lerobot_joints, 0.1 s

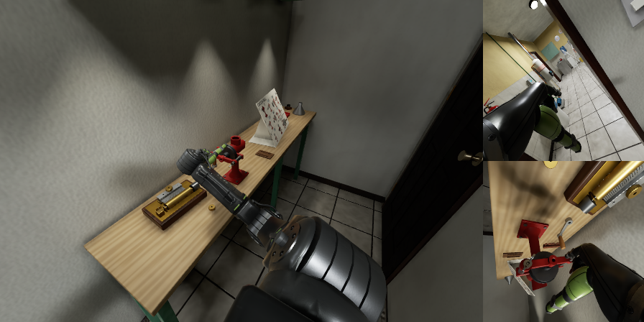R joints 26 35 1 94 -20 -86 -80, 484 -605 201, -3 -100 1, 65 -3 -76, 70, tips 15 -12 123, 15 102 125, 6 43 74, -10 40 66, -21 39 60. L joints 46 60 -16 119 46 -77 34, 532 333 343, 46 1 -89, -89 -1 -46, 72, tips 15 13 123, 15 -106 124, 6 -43 74, -10 -40 66, -22 -39 59. Torso joints 425. Base. Head -60 34. Camera 66 -76 613, 41 -72 -56, -87 -50 0
{"right_j1.pos": 25.8, "right_j2.pos": 35.3, "right_j3.pos": 1.4, "right_j4.pos": 93.9, "right_j5.pos": -19.5, "right_j6.pos": -85.7, "right_j7.pos": -79.9, "right_grip.pos": 73, "right_thumb_x.pos": 15.2, "right_thumb_y.pos": -12.3, "right_thumb_z.pos": 123.0, "right_index_x.pos": 15.1, "right_index_y.pos": 101.9, "right_index_z.pos": 124.9, "right_middle_x.pos": 6.4, "right_middle_y.pos": 43.3, "right_middle_z.pos": 73.8, "right_ring_x.pos": -9.7, "right_ring_y.pos": 40.3, "right_ring_z.pos": 65.8, "right_little_x.pos": -21.0, "right_little_y.pos": 38.7, "right_little_z.pos": 60.0, "left_j1.pos": 46.5, "left_j2.pos": 60.3, "left_j3.pos": -16.3, "left_j4.pos": 119.2, "left_j5.pos": 46.1, "left_j6.pos": -76.9, "left_j7.pos": 34.3, "left_grip.pos": 75, "left_thumb_x.pos": 15.0, "left_thumb_y.pos": 12.6, "left_thumb_z.pos": 122.9, "left_index_x.pos": 15.1, "left_index_y.pos": -105.8, "left_index_z.pos": 123.6, "left_middle_x.pos": 6.3, "left_middle_y.pos": -43.5, "left_middle_z.pos": 74.1, "left_ring_x.pos": -9.8, "left_ring_y.pos": -40.1, "left_ring_z.pos": 66.0, "left_little_x.pos": -21.5, "left_little_y.pos": -39.4, "left_little_z.pos": 59.5, "t1.pos": 424.7, "forward.pos": 0.0, "left.pos": 0.0, "turn_left.pos": 0.0, "pan.pos": -60.1, "tilt.pos": 34.1}

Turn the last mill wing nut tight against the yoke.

{"right_j1.pos": 26.4, "right_j2.pos": 34.3, "right_j3.pos": 0.1, "right_j4.pos": 90.5, "right_j5.pos": -20.6, "right_j6.pos": -83.4, "right_j7.pos": -78.2, "right_grip.pos": 74, "right_thumb_x.pos": 15.2, "right_thumb_y.pos": -12.3, "right_thumb_z.pos": 123.3, "right_index_x.pos": 17.1, "right_index_y.pos": 105.9, "right_index_z.pos": 123.9, "right_middle_x.pos": 6.4, "right_middle_y.pos": 43.2, "right_middle_z.pos": 73.6, "right_ring_x.pos": -9.7, "right_ring_y.pos": 40.3, "right_ring_z.pos": 65.4, "right_little_x.pos": -20.7, "right_little_y.pos": 38.6, "right_little_z.pos": 60.0, "left_j1.pos": 46.5, "left_j2.pos": 60.2, "left_j3.pos": -16.3, "left_j4.pos": 119.1, "left_j5.pos": 46.0, "left_j6.pos": -76.9, "left_j7.pos": 34.3, "left_grip.pos": 75, "left_thumb_x.pos": 15.1, "left_thumb_y.pos": 12.6, "left_thumb_z.pos": 122.9, "left_index_x.pos": 15.1, "left_index_y.pos": -106.6, "left_index_z.pos": 123.5, "left_middle_x.pos": 6.3, "left_middle_y.pos": -43.5, "left_middle_z.pos": 73.3, "left_ring_x.pos": -9.8, "left_ring_y.pos": -40.1, "left_ring_z.pos": 66.1, "left_little_x.pos": -21.4, "left_little_y.pos": -39.4, "left_little_z.pos": 59.6, "t1.pos": 424.7, "forward.pos": 0.0, "left.pos": -0.1, "turn_left.pos": 0.0, "pan.pos": -60.0, "tilt.pos": 34.1}
